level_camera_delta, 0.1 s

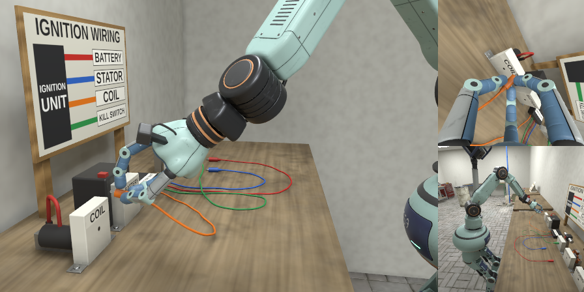R -143 202 550, -76 64 13, -17 -38 91, 14, tips 0 -16 145, 12 7 145, -13 8 145. Base. Camera 317, 0 23 97, 100 0 0

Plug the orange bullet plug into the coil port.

R495500501500500500498t500502499i500499500m501499499 B500500500
